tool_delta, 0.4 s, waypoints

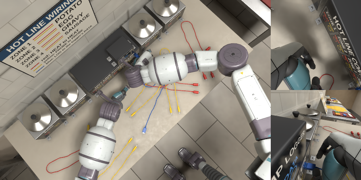R 6 1197 404, -23 91 35, 79 -3 61, 18, tips 21 32 134, 25 84 135, 8 55 83. L -73 1176 211, 55 45 71, 40 -88 25, 14, tips 24 -34 133, 26 -83 135, 8 -54 93. Base. Camera 1260, -2 98 17, 100 2 0

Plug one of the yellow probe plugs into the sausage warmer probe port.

R499500491500500500498t503500499i500500499m500499509 L500500500500500500499t500500500i499500500m500500500 B500500500
